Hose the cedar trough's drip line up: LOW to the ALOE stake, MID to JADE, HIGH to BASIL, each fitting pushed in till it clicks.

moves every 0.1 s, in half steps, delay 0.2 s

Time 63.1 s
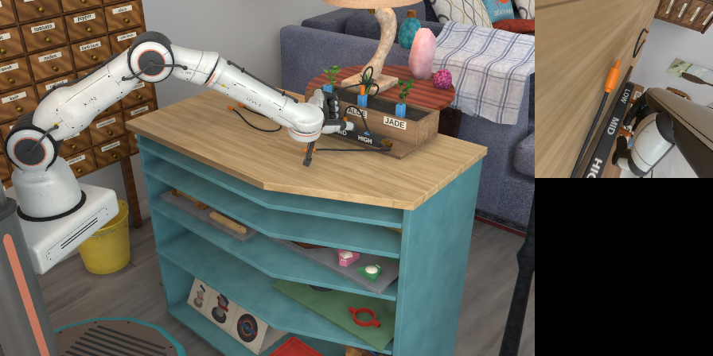C529 R551677645581534548449500586012t524543655i525591657m509561605r486558593l469556584e429597573

R468492473499504507500
R454486457501504517500
R449484449502504525500
R457486453503504531500
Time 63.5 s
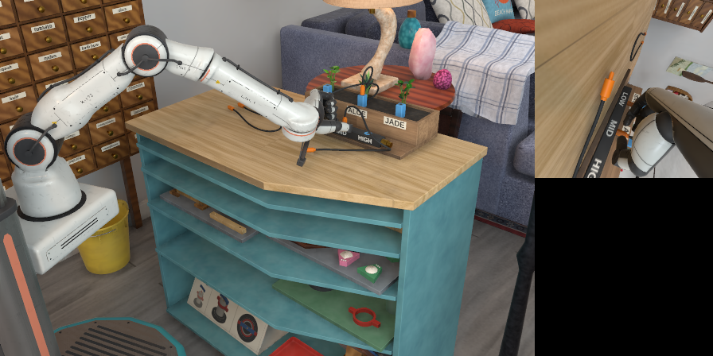C529 R546676640580538546451498587012t524543655i525591657m509561605r486557594l470556585e426593572

R469490461503504536500
R481490467502504539500
R487490471501504537500
R493492475501506537500
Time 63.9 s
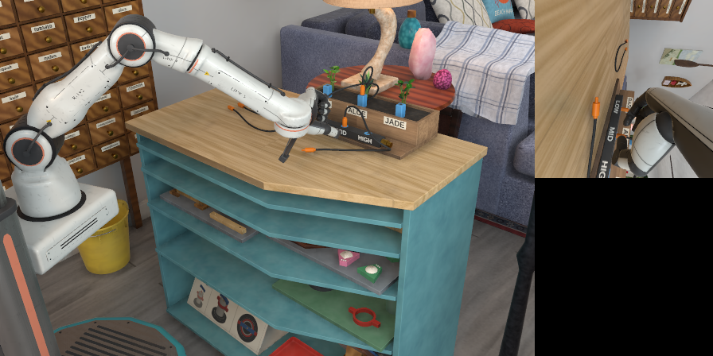C529 R538674630571555545456484589012t524543655i525591657m509561605r486557594l470556585e421585567

R497494477498506536500
R500492480498506534500
R499492483498506534500
R501492487496508535500
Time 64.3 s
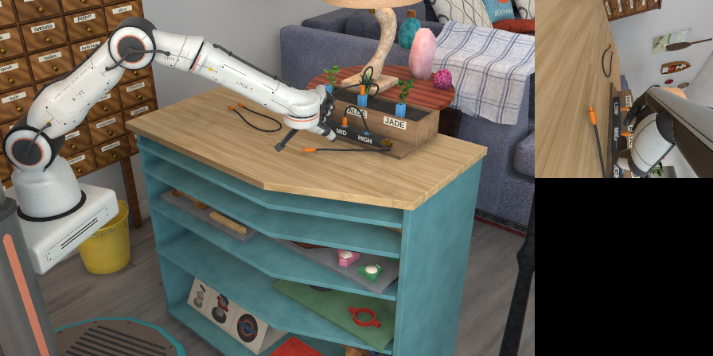C529 R536674625555573541466474590012t524543655i525591657m509561605r486557594l470556585e422586565

R501494488493508534500
R499494492492510532500
R497496493491512533500
R495494494490512531500
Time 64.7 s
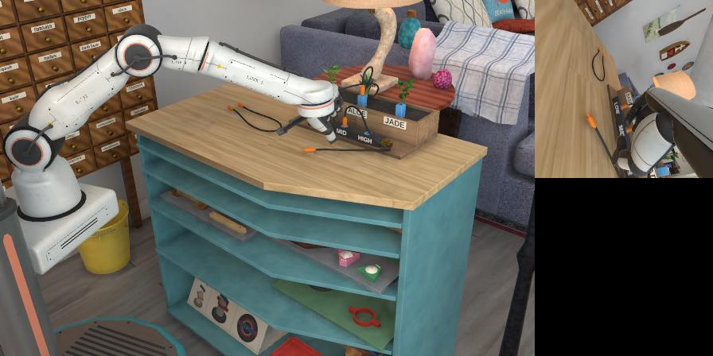C529 R535674621536586535479470593012t524543655i525591657m509561605r486557594l470556585e425590564

R492496493489512529500
R490496493489514529500
R489498494489516529500
R488502497486516528500
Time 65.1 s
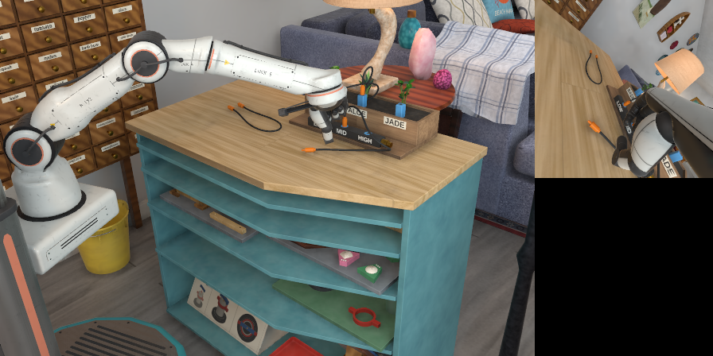C529 R533674619517595525496475597012t524543655i525591657m509561605r486557594l470556585e428595565

R486502498485518526500
R486506498485518526500
R485506496487518525500
R483512497486516524500
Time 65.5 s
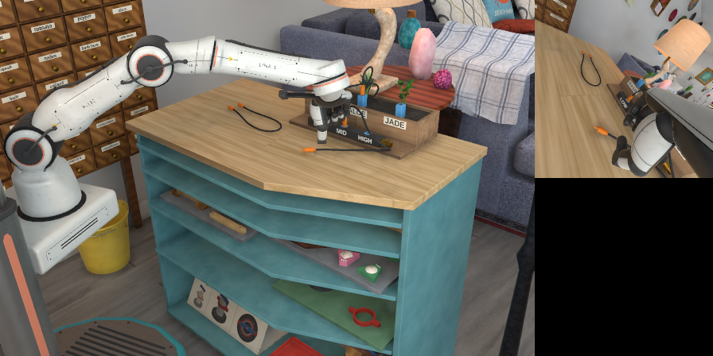C529 R530675617498599514513486598012t524543655i525591657m509561605r486557594l470556585e430598567

R481516497489512520500
R484522498493508514500
R486522498497502508500
R490514498
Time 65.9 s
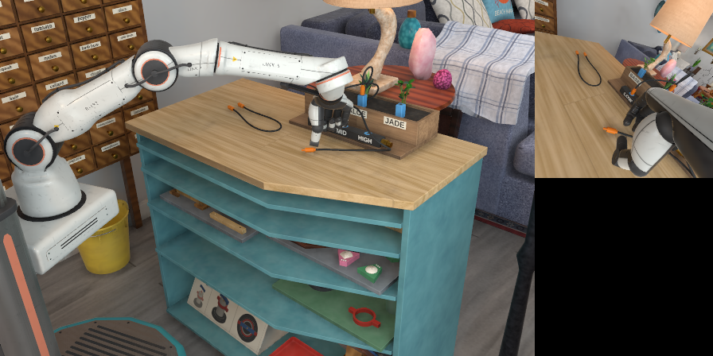C529 R526679616482598506526499597012t524543655i525591657m509561605r486557594l470556585e431601569

hold
hold
hold
R496506511500502500500
R492514521500504500500
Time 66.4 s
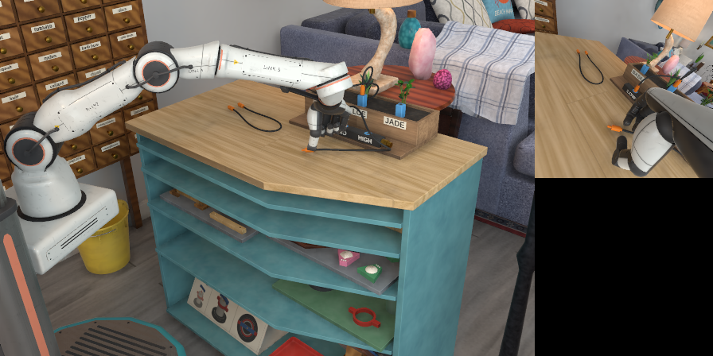C529 R525681616480598506526500597012t524543655i525591657m509561605r486557594l470556585e432602569

R492520526
R493522523499502498500
R495522513
R497520503
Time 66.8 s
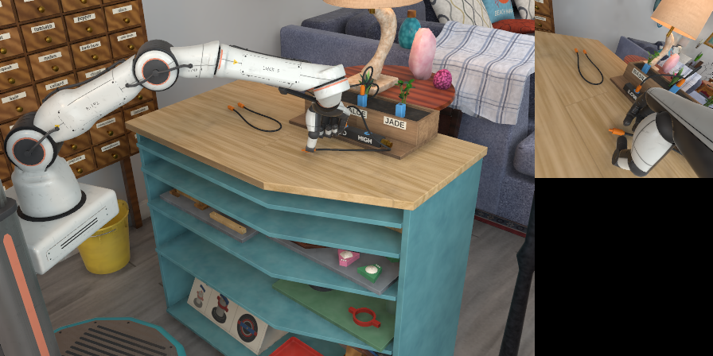C529 R524684620479598506527500596012t524543655i525591657m509561605r486557594l470556585e431601571

R499516498
R497514499
R497510499
R497506499
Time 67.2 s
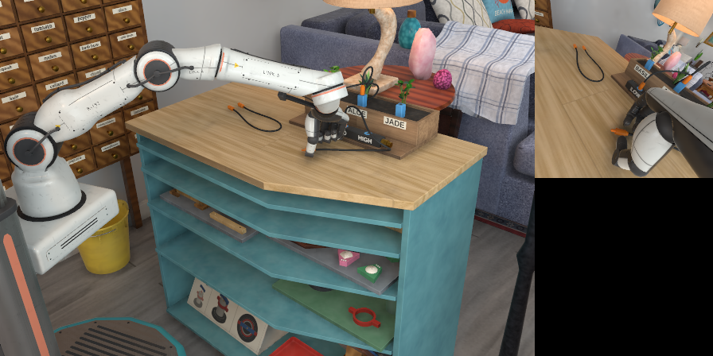C529 R523690622480598505528500596012t524543655i525591657m509561605r486557594l470556585e432602572

R497508499
hold
Ri500499500
hold
Rt499499501
R496504500t499499502
R496502500t499501501i500498500
Rt499504501i500495500
hold
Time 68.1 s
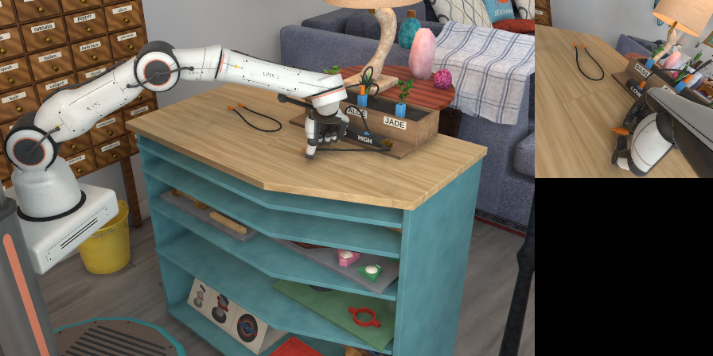C529 R524690622480598506528500596012t525543654i525590656m509561605r486557594l470556585e432602572

Ri501495500
Rt500502500i501495500
Ri500495500
Rt500503500i500495500
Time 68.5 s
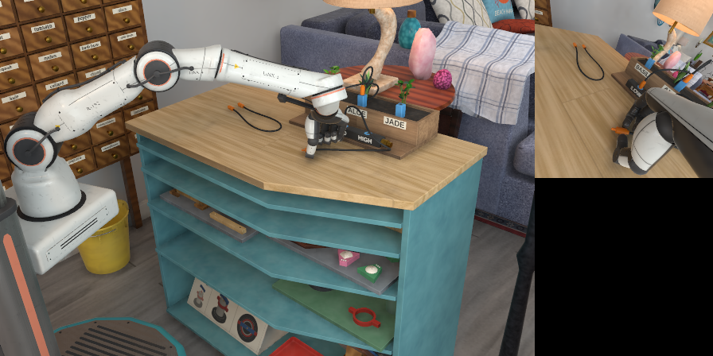C529 R524690621480598505528500596006t524547654i525586656m509561605r486557594l470556585e432602572

Rt500503501i500495500
R497502499t500499501i500500501
Rt500501499i500498498m500500499r500500499l500500499
Rt500504498i501496497m500500496r500500496l500500496
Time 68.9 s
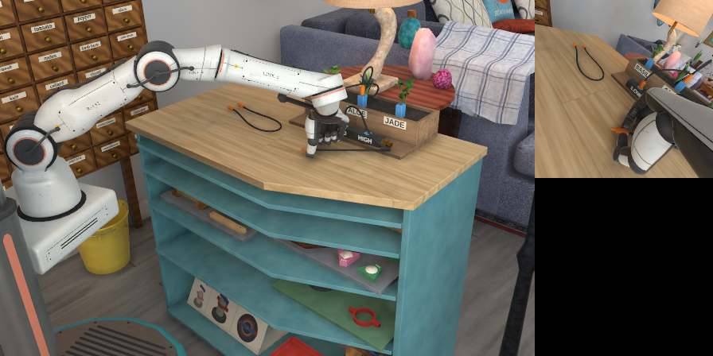C529 R524690622480598506528500596001t525549654i526581657m509561605r486557594l470556585e432602572

Rt500506498i501494497m500500495l501500496
Rm500500495r500500496l501501496
Rt500506499i501494498m500500495r500500496l501501496
Rt500506498m500500496r500500496
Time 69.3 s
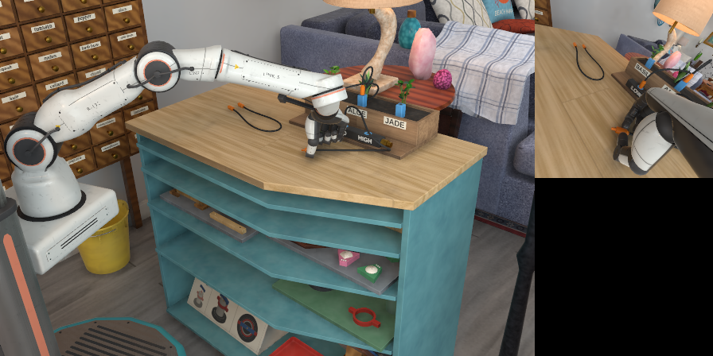C529 R524691621480598506528500596000t525550653i526580656m509562601r486557590l470556581e432602572

Ri501493497m500500496r500501496l500501497
Rt500507498m500500496r500501496l500501497
R496498500t501510497i502491496m500500496r499501496l500501497
R498488501502500499500t502518492i503483491m500502498r499502498
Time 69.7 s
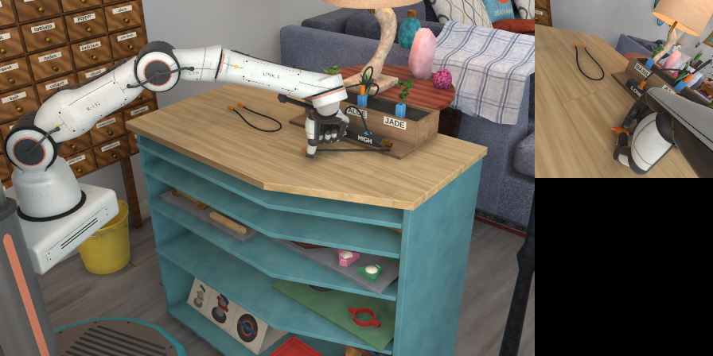C529 R524691621480598506528500596000t525550653i526579656m509562595r486557585l470557577e432602572

R500472500502500495500t503526486i505475484m500502498r499502498l500501499
R504450500503498488500t503526486l500501499
R509436500509496481500t503523488i505478487m500501498r500502498l500501498
R516436502510496474500t502519491i503482490m500501496r500501497l500501497
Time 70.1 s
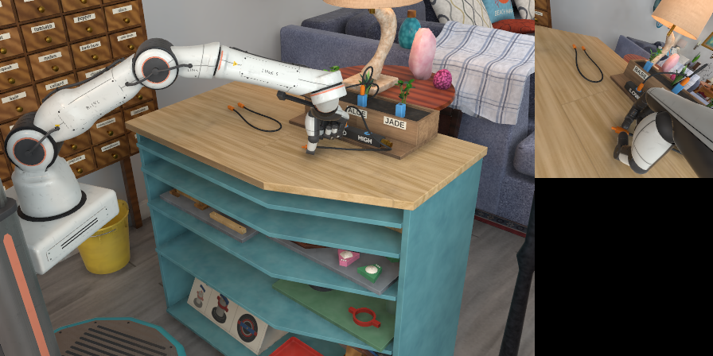C529 R524687622483598507528498596000t525551654i526578656m509563591r486559582l469559574e431601572

R521442502510494469500t502515493i503485492r500501497
R523446503511494466500t501512495i502488494r499502498
R528450503509494465500t501514493i501486492m500500501
R531452506507494466500t502517492i503484491r500501500l500500501
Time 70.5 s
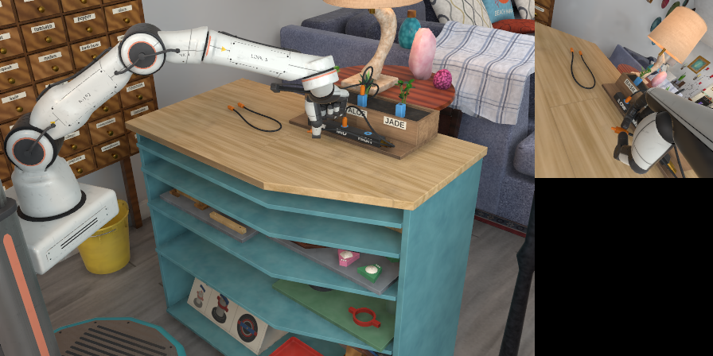C529 R529675623500599513523488597000t525551654i528579656m509565587r486560579l469560571e425591570

R535452509507496466500t502513494i503487493
R536454508504496465500t502515492i499485491
R539456509503496463500t504518491i496484490
R542460510502498464500t505521489i503481488
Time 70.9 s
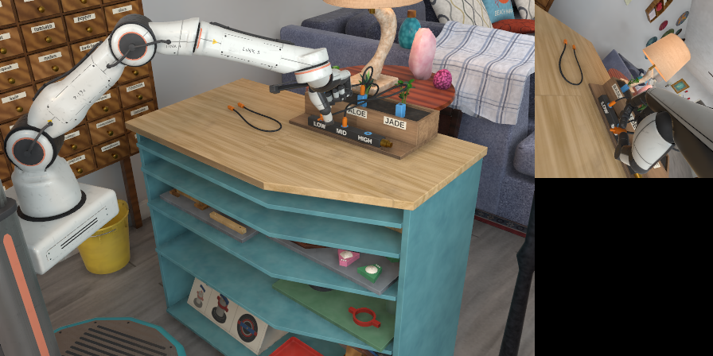C529 R539663625528594520513476596000t523552654i531578657m509565588r486562578l468560572e421586569

R543460509499500463500t505524487i505478486
R546460510499500463500t506526485i506476484r500499501
R547464512497500464500t506527484i506475483
R550468513495500465500
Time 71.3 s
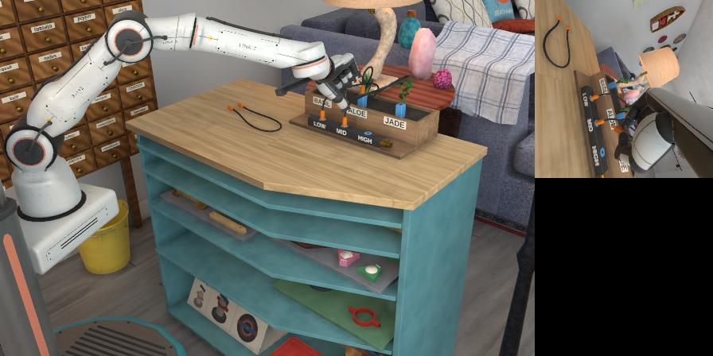C529 R550654627552583521504474596000t523552654i526578657m509565588r486562579l468560572e419584569

R550468513494502463500l501499500
R551470512493502464500
R552474514491502465500
R552480514489504465500
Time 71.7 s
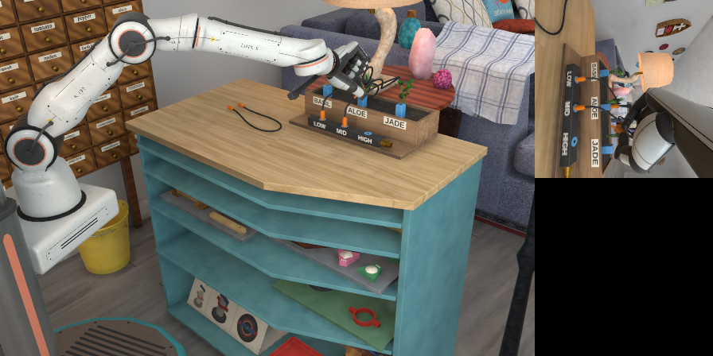C529 R563647630572567517497478597000t523552654i526578656m509565588r486561579l468559572e420585571

R552484514488506464500
R550492513486506464500
R550498513485506467500
R547510512485508472500
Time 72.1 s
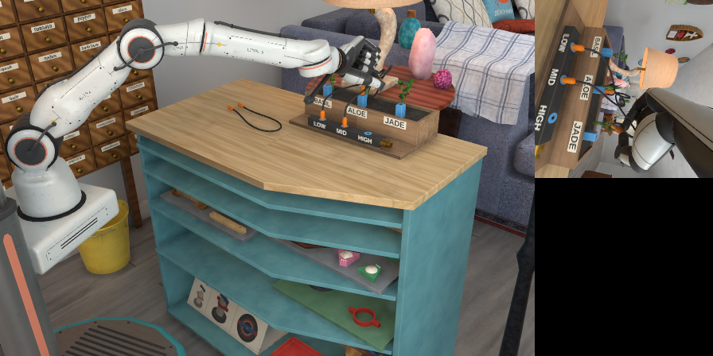C529 R576642633587548510495488599000t523552654i526578656m509565588r486561579l468559572e424589574

R547518512487508475500
R537526510491504484500
R526530504
R513522501500500496500t505528484i506474482
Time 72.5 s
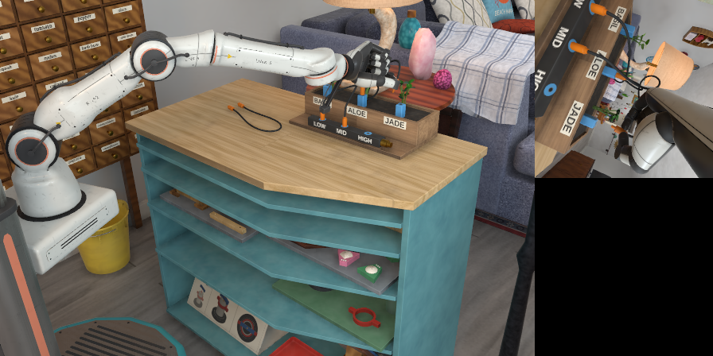C529 R588644635595532502499499600000t523552654i526578656m509565588r486561579l468559572e428598578

R506514499
Rt505526486i506475484r499501499
Rt504522489i504479487m500500499r499501498l500501499
Rt504518491i504482490m500501497r500501497l500501498
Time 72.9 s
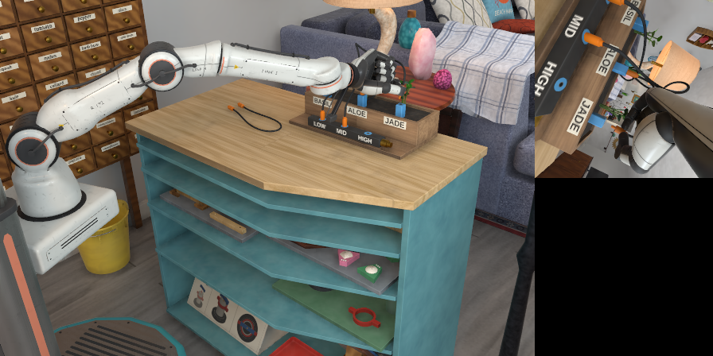C529 R591649635596530501499500600000t523552654i526578657m509565588r486561579l468559572e432605579

Rt503514493i503486492m500501498r500501498
Rt503513494i503487493m500500501r500501500l501500500
Rm500499502r500500501l501500501
hold
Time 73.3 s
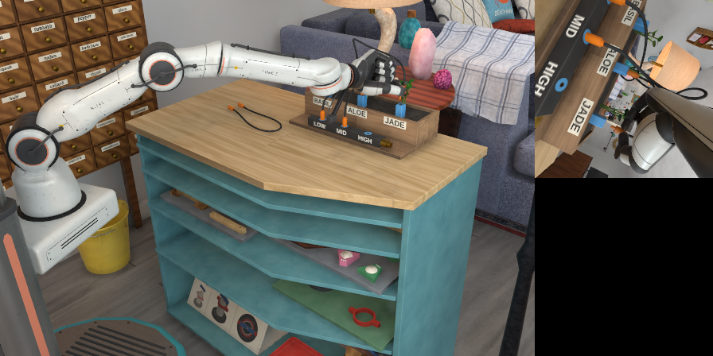C529 R591649635596529501499500600000t523552654i528578657m509565586r486562577l468560570e432605579

hold
hold
hold
R496504502505500491500
R497510503510500483500
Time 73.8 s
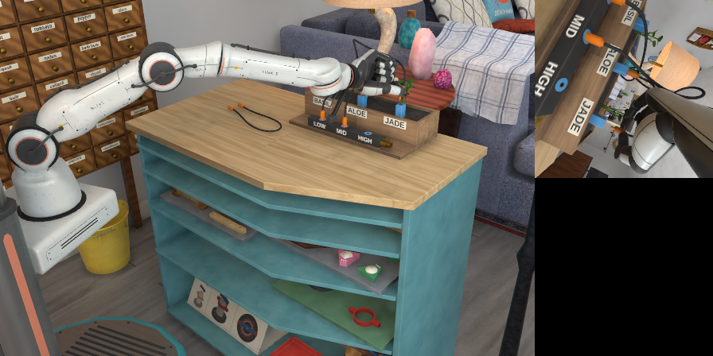C529 R591649635596529501499500600000t524551655i528578657m509564588r486562578l468560571e432605579

R499514503511500480500t503515493i501485491m500500501r500500501l501499501
R500514500509502481500t503518491i501483490
R502512499505502487500t504521489i503481487
R502510499t504523487i502478485
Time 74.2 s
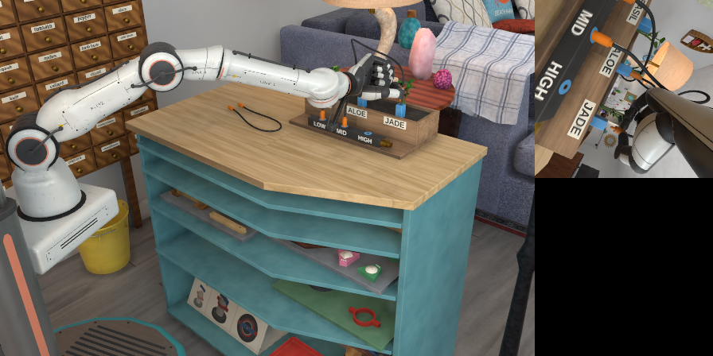C529 R591650636598520503498494600000t524551655i528577657m509564588r486562579l468560571e432605579

R497508499t504523488
R495506498
R497508497t504521489i503480487r499500499
Rt505520490
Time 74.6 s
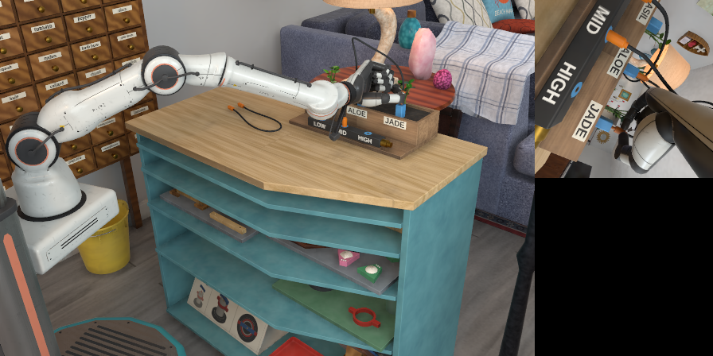C529 R591653636599514503498492600000t523552655i527578657m509564589r486562579l469559572e433607579

Rt504516492i502485490m500500498r499501498l500501499
Ri503484490m500500499r500501499
R498496501t504514493i503487492
Rm500500501l501499501
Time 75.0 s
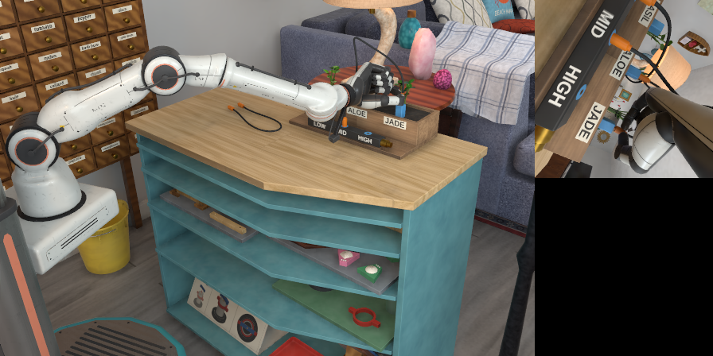C529 R591654636599514503498492600000t523551655i526578657m509564588r485562579l468560571e433607579

Rt504515493i503486492r500499501
R496502500t503514493i501487492
R494508501
R496514502
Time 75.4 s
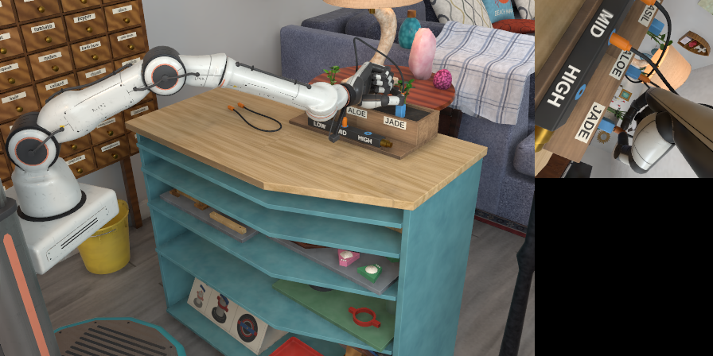C529 R591654636599514503498492600000t524551655i528578657m509564588r486562579l468559572e433608579

R500520504
R502530504t504517492i503484491
R503540503t506520491i504482489
R503544503t506522489i504479487
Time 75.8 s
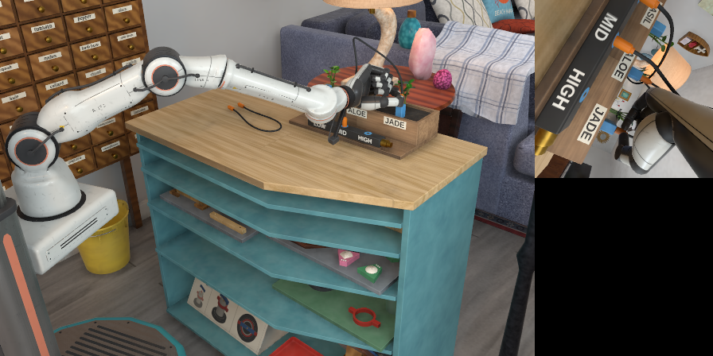C529 R591655636599513503498492600000t522551654i526578657m509564588r486561579l468559572e433608580

R503546503t508524488i505477485
Rt509527486i506475482
Rt511528485i506474481
Ri506474482
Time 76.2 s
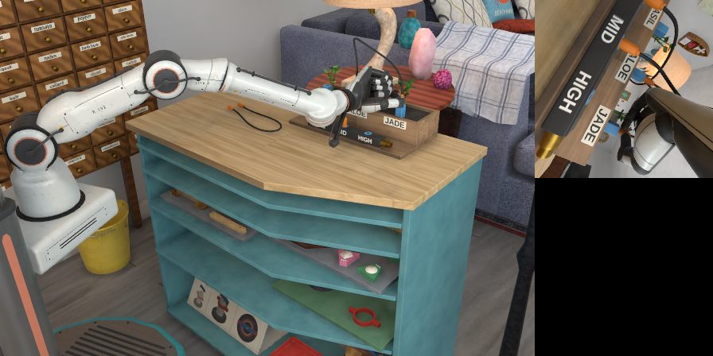C529 R591657636599513503498492600000t517552653i527578657m509564588r486561579l468559572e434610580

hold
R502534504
R502512504
R499492503
R499488503
